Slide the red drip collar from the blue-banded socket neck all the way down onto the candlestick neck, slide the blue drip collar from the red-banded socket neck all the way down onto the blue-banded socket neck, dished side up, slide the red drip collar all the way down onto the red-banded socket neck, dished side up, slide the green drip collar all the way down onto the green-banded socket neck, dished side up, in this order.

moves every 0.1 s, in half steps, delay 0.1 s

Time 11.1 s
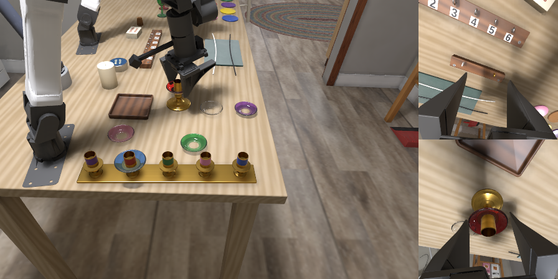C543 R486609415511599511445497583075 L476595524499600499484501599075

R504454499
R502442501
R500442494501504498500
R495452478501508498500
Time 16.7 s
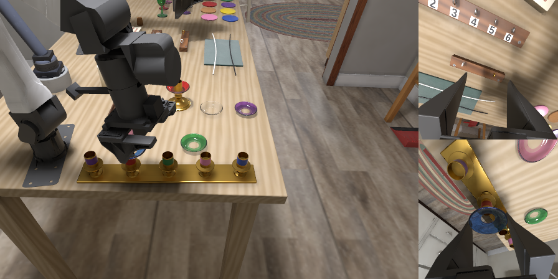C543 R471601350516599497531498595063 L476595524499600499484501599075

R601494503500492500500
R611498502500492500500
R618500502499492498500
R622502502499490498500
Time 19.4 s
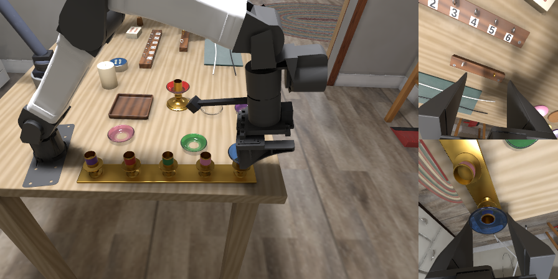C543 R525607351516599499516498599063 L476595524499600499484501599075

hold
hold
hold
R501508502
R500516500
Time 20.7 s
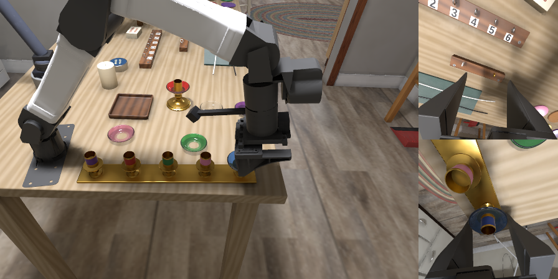C543 R525612351517599499517498599073 L476595524499600499484501599075

hold
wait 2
R500490500
R500474500
R500456500
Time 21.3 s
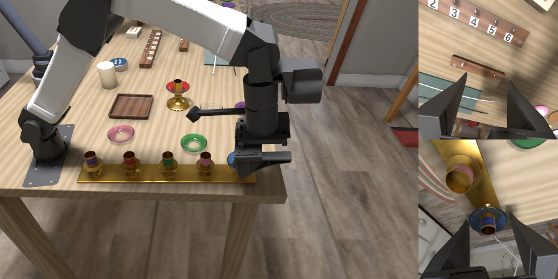C543 R525610351517599499517498599074 L476595524499600499484501599075

R501446502
R495440510500498500500
R486436521500492500500
R471444549500484500500
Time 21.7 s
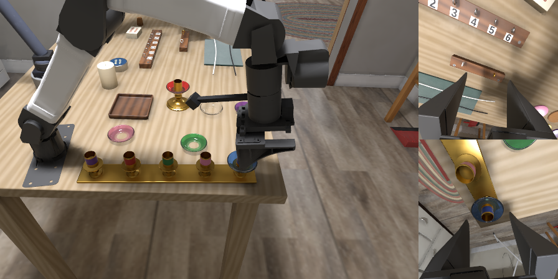C543 R524602352516599500515498599074 L476595524499600499484501599075

R456454574500476500500
R444470597500468500500
R433484608499464504500
R427496610499462504500
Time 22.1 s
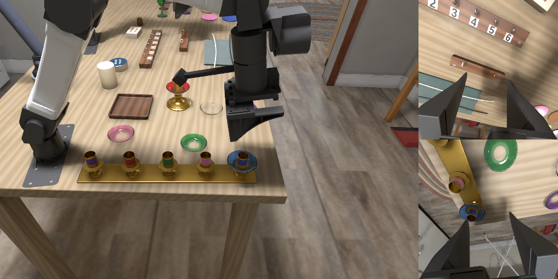C543 R516596367515599502498498600074 L476595525499600499484501599075

R426502608499462504500
R428500606499462504500
R430498607499462504500
R431496609499462502500
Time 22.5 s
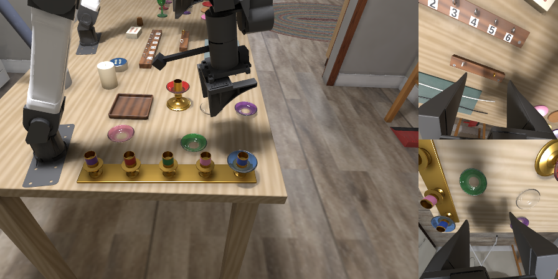C543 R504596386511599505476498597074 L476595524499600499484501599075

R427496610499462502500
R428500606499464504500
R432504600499466504500
R442508585499470502500
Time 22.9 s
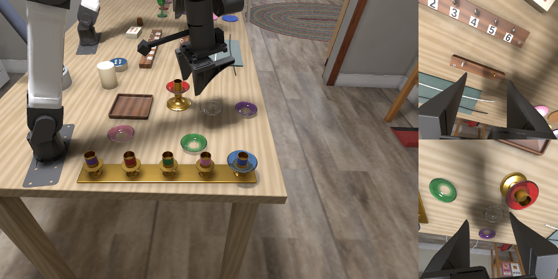C543 R493597405508599507455497589074 L476595525499600499484501599075

R452510569499476502500
R467512548501484502500
R480510529500490500500
R490510514
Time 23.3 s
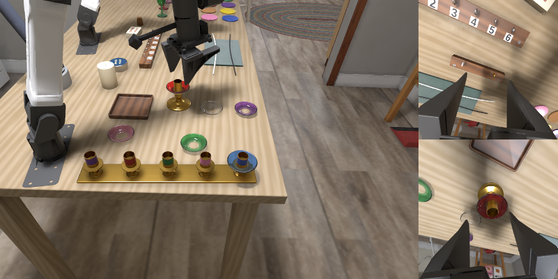C543 R486598414507599508445497584074 L476595524499600499484501599075

hold
hold
hold
R499516502
R499530504
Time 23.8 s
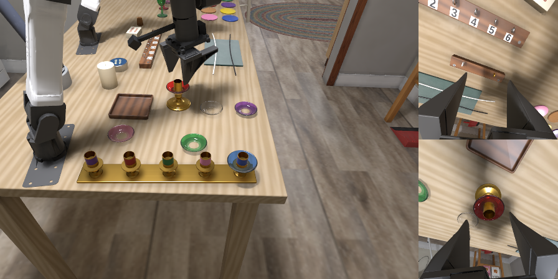C543 R486599415507599508444497583074 L476595524499600499484501599075

R499542502
R501546502
R501542502
R499532502
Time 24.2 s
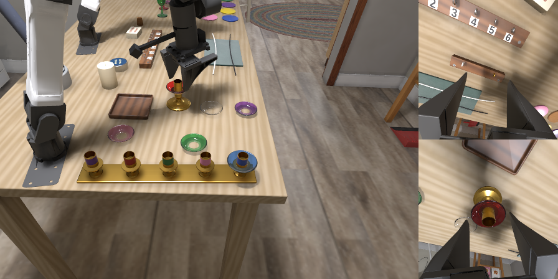C543 R486605415507599508444497583074 L476595525499600499484501599075

R498522501
hold
hold
hold
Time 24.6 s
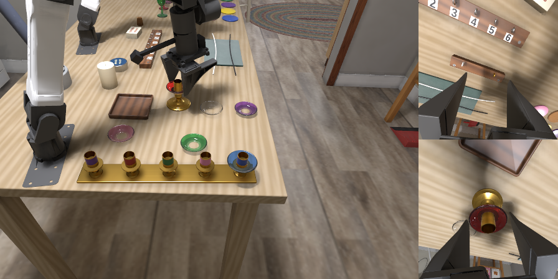C543 R486607415507599508444497583074 L476595524499600499484501599075

R498506501499500502495
hold
hold
R500502500500500500495
hold
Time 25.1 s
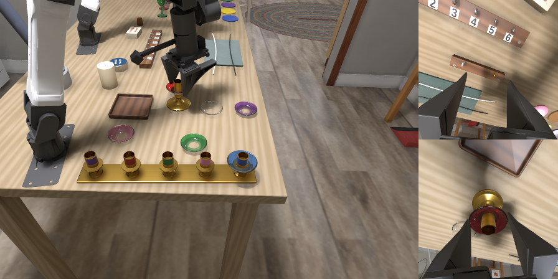C543 R486608415506600508445497583064 L476595524499600499484501599075

R499502502500500500495
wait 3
R500502500500500500495
hold
hold
R500494500
R501482498
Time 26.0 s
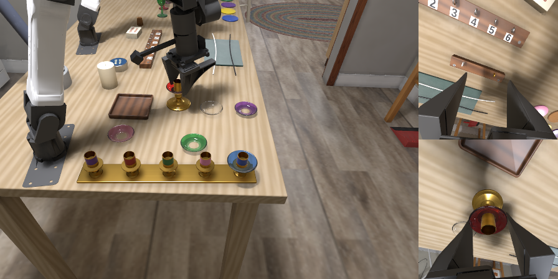C543 R486608415506600508445497583063 L476595524499600499484501599075

R500470500
R502458501
R502454499
R502452499
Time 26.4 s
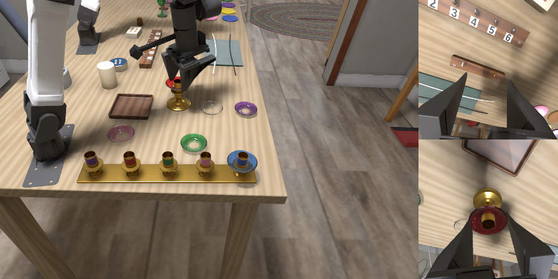C543 R486603415506600507445497583063 L476595524499600499484501599075

R499458490501504498500
R495466478501508498500
R487474452499518498500
R480480427499530498500
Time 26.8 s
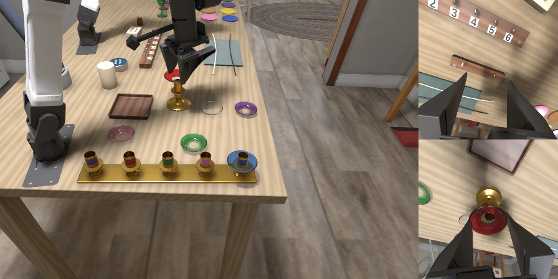C543 R485597411507599507448497586063 L476595525499600499484501599075

R470488402500540500500
R467494391500544500500
R465498387500546500500
R464500388498546501500
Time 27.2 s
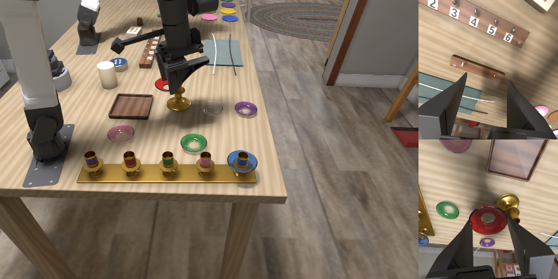C543 R480596394508600505471497596063 L476595524499600499484501599075

R461500386498546501500
R460500385500546500500
R462498384500546500500
R462500384500546500500
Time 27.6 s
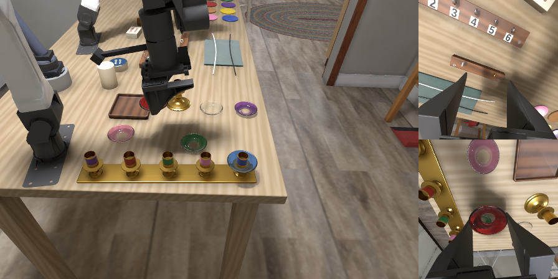C543 R474596374509600502498498600063 L476595525499600499484501599075

R465506392500544500500
R467514397501542502500
R472524415502536501500
R476530430502528499500
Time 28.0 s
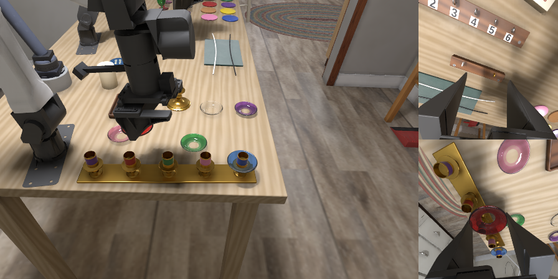C543 R469598356509600499524498597063 L476595524499600499484501599075

R483528451500518500500
R489522470500512500500
R495514485
R498510494
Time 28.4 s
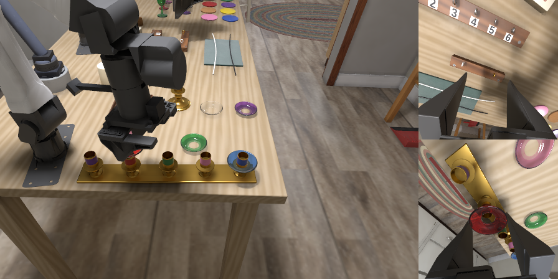C543 R467602350509600499532498595063 L476595524499600499484501599075

R499506498
hold
hold
R498506501
R498510501
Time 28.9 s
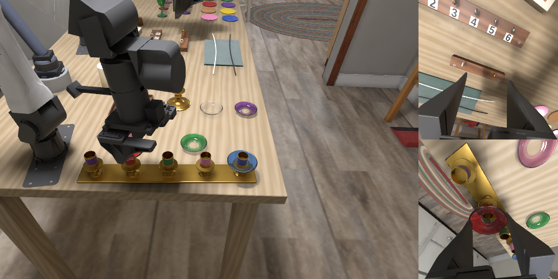C543 R467603350509600498533499595063 L476595525499600499484501599075

R498512501
R500510500
R500510500
R500512500
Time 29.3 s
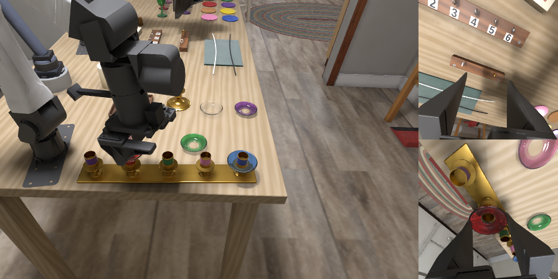C543 R467604350509600498533499595063 L476595524499600499484501599075

R500516500
R500516500
R500512500
hold
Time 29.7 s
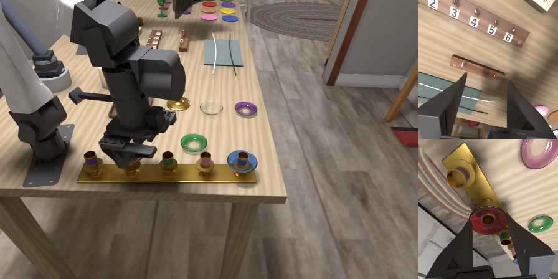C543 R467607350509600498533499595063 L476595524499600499484501599075

R500504500
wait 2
R500510500
R498518501500500500500
R498524501
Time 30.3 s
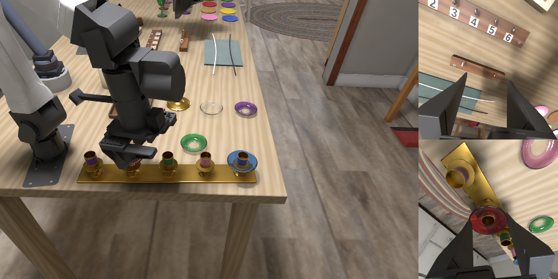C543 R467607350509600498533499595063 L476595524499600499484501599075

R498526501
R499522498
R501516498
R502512499
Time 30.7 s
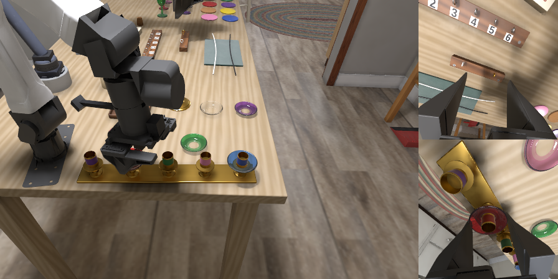C543 R467611350509600498533499594063 L476595524499600499484501599075

R500508500500500500512
R498506501500500500500
hold
hold
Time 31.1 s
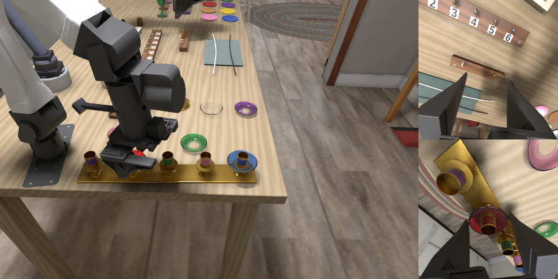C543 R467612350510600498532499595075 L476595524499600499484501599075

hold
R500502500
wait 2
R500488500
R500474500
R502454501
R504442501
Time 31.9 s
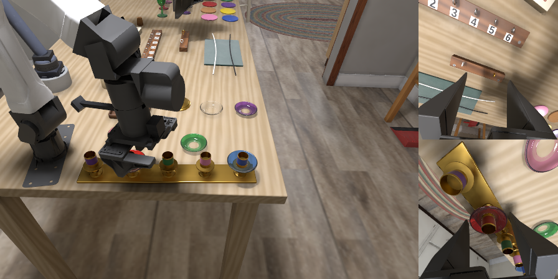C543 R467609350509600498532499595075 L476595525499600499484501599075

R512444505499496498500
R523456514500492500500
R545470532500484500500
R569482548500478500500
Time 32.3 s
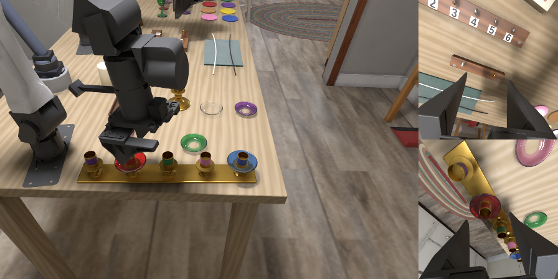C543 R470601352509600499528499596075 L476595524499600499484501599075

R586496562500470500500
R592508568500468500500
R593524570500468500500
R589538567500468500500
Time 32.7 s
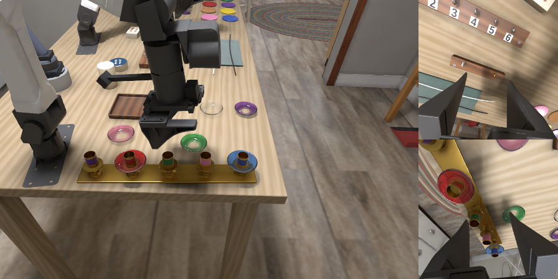C543 R485601363509600501510498599075 L476595525499600499484501599075

R581548559500472500500
R567552548500478500500
R548546533500484500500
R529536520
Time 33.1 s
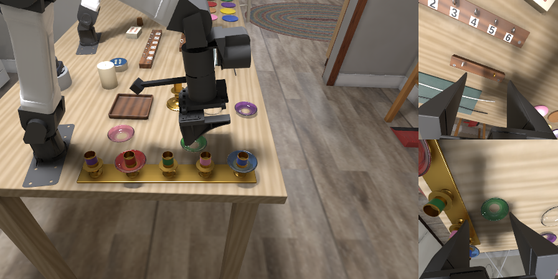C543 R497610371509600502496498600075 L476595525499600499484501599075

hold
R509510508501496498500
R506504505501498498500
hold
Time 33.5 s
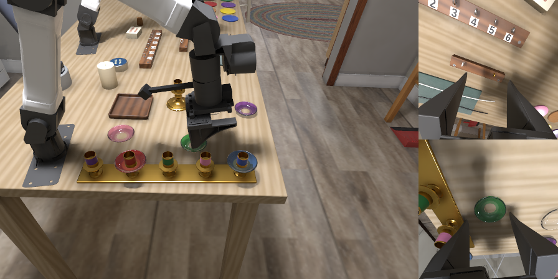C543 R499612372510599503494498600075 L476595524499600499484501599075

hold
R499506504
R501510504
R501520504
R500530506
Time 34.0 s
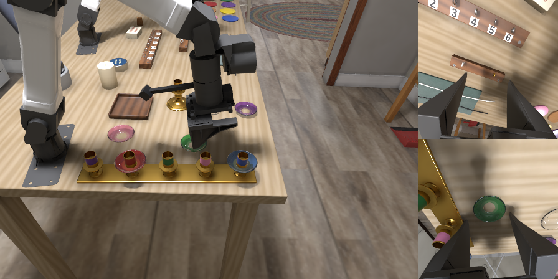C543 R499613372510599503494498600075 L476595524499600499484501599075

R500534506
R499534504
R499528502
R499520502
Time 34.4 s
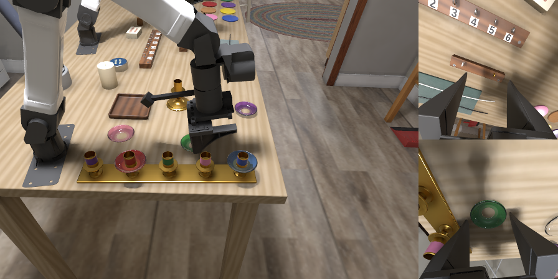C543 R499618373510599503494498600075 L476595525499600499484501599075

R499514502
hold
hold
hold
R499506502500500500495
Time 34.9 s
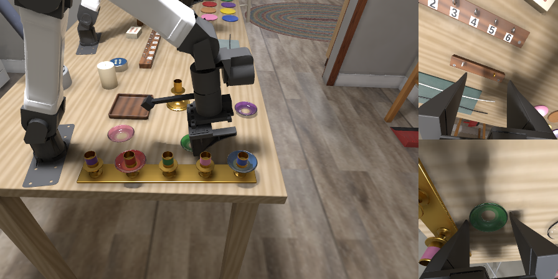C543 R499619373510599503494498600075 L476595524499600499484501599075

hold
hold
R499502502501500502495
hold
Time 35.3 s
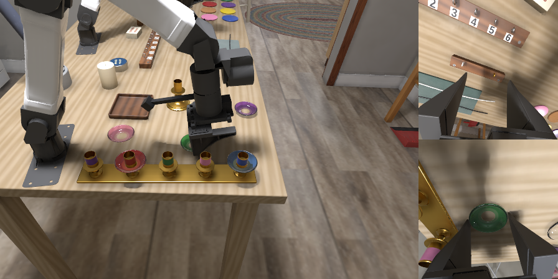C543 R499619373510599503494498600065 L476595524499600499484501599075

R499502502501500502495
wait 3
R501502502500500500495
hold
hold
R500488500
R499470496500502500500
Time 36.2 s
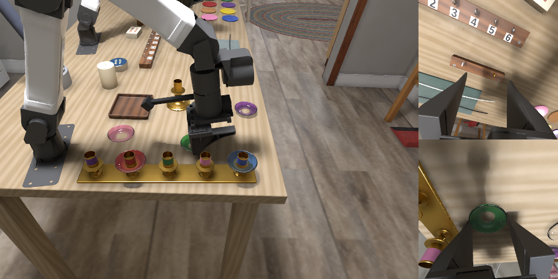C543 R499619373510599503494498600063 L476595524499600499484501599075

R496432493500504500500
R493400483499508498500
R483394459499516498500
R469410434499524498500
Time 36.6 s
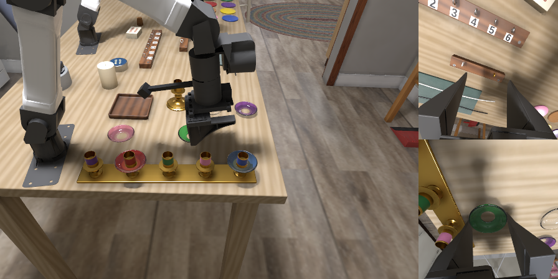C543 R497606370510600502498498600063 L476595524499600499484501599075

R456446419500530500500
R453474416500532500500
R456496424500528500500
R457506436500524500500
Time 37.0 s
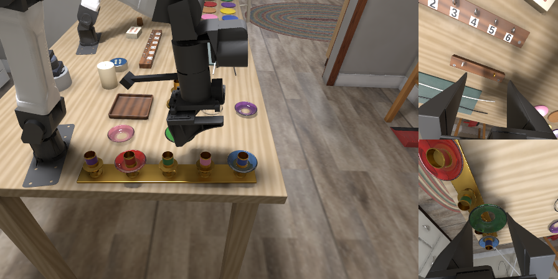C543 R490600356510600500516498599063 L476595524499600499484501599075

R469510455500516500500
R481508472499510498500
R491506486499506498500
R498506494
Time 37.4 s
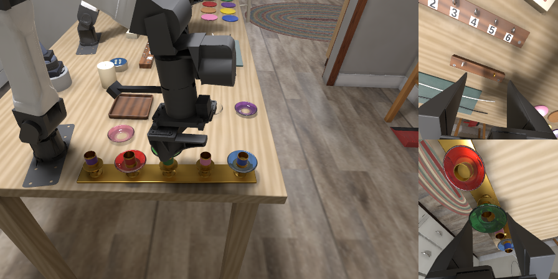C543 R486602350510600499524499597063 L476595524499600499484501599075

hold
R500500500500500500500
hold
R499500498
hold
R499502498
R499506498
R499508498
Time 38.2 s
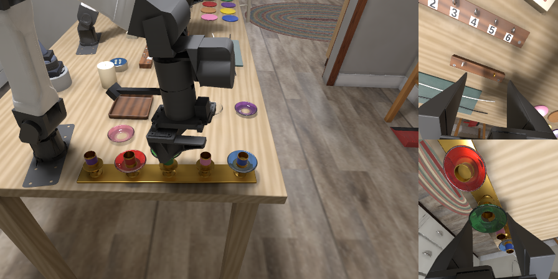C543 R486602350510599499524498597063 L476595524499600499484501599075

R499510498
R499512498
R499514498
R500516500
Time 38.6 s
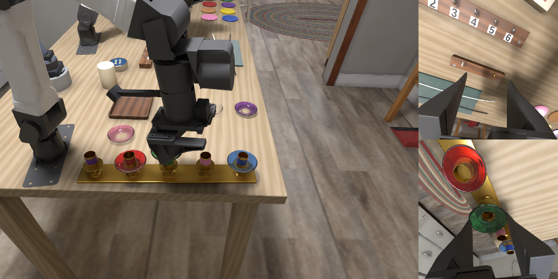C543 R487604350510599499524498597063 L476595525499600499484501599075

R500518500
R499514498500500500500
hold
hold
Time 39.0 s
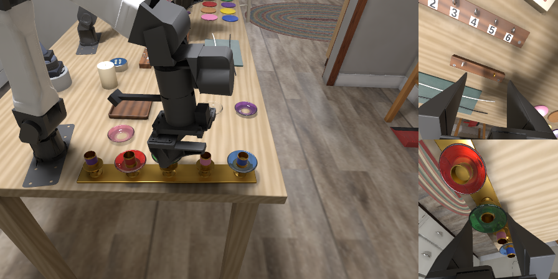C543 R487606350510599499524498597063 L476595524499600499484501599075

hold
R500512500
R500520500
R499526498500500500500
R499526498
